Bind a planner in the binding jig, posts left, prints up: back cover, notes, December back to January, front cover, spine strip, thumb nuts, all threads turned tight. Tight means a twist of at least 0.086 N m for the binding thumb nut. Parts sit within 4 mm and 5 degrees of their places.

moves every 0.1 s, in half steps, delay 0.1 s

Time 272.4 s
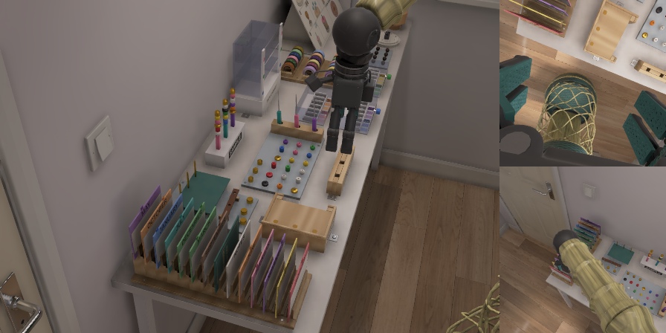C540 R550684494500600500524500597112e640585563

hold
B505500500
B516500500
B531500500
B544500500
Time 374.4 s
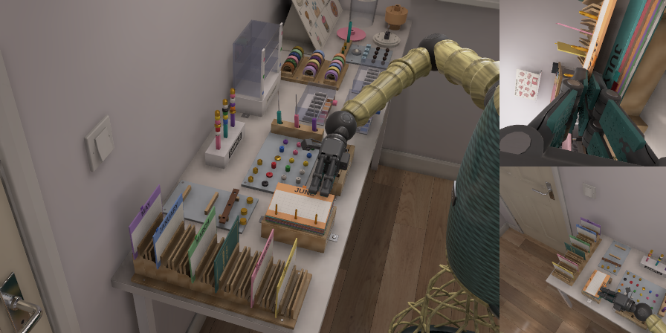C540 R547752525467521408507598520010e651728663

R505500511
R509500523e527496502
R511500532e540494505
R512490534505498503500
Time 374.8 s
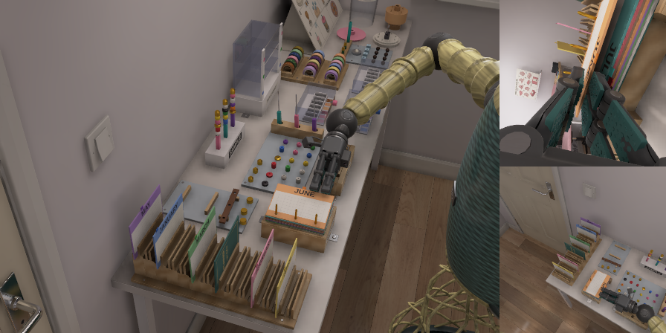C540 R549752530467521408507598520010e657727663

R510472525510490506500
R501452512516484509500
R492440500523478509500
R473442488525476511512
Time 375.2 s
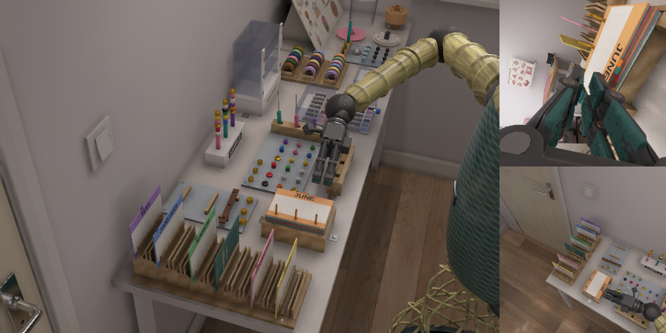C540 R550743533476530408499595531010e655720665

R448452479525476511500e399508487
R426464471523476511500e374520475
R411472466523476511500e357512466
R404476462525476511500e351506457
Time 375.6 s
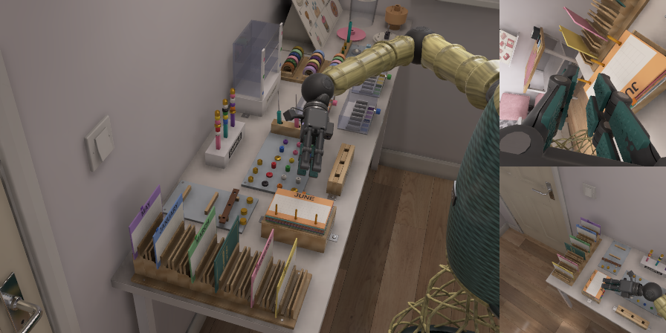C540 R535734528489545411484587546022e629723660

R404478462525478511500
R404476464523478513500
R406478465523478513500e372478440
R408480465525478513500e379474436
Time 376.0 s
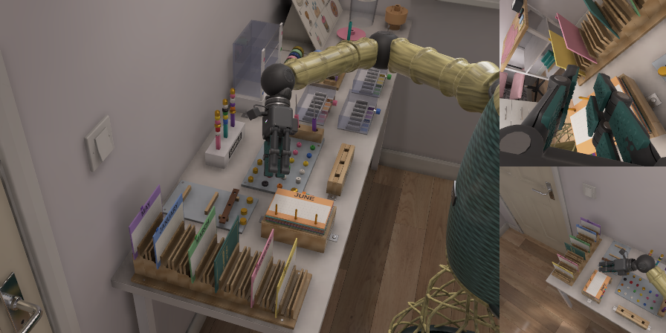C540 R514730521500559419468576556022e600720649

R411480466525478513500e387466433
R415482468525478513500e395458431
R419486469525478513500e405456431
R422486472525478513500e413454429
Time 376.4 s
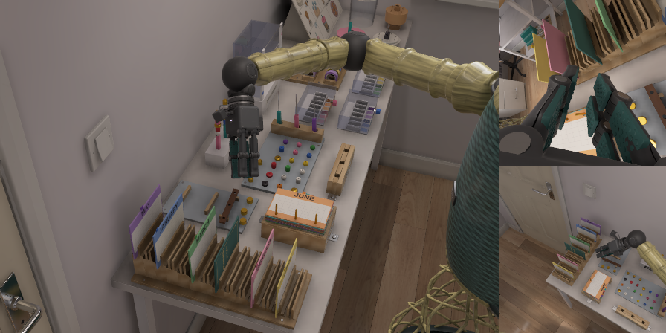C540 R496726514507573432452562562022e576712634

R425488474525476513500e418452426
R431490474525476513500e426452426
R433492476526476515500e435450428
R436492477526476515500e444452430
